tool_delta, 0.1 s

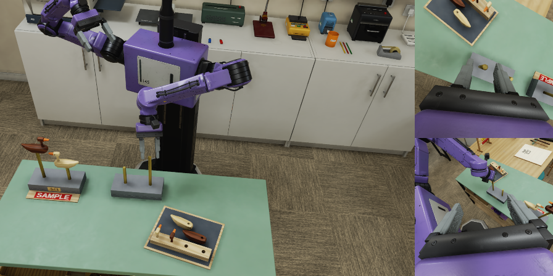R -333 732 1284, 58 59 -56, -70 2 -71, 94. L -124 1032 1014, 8 86 -50, -98 -2 -20, 44. Base. Camera 2015, 6 67 74, 100 -9 0

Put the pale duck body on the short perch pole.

R500500500 L516494477505498493491 B500500500
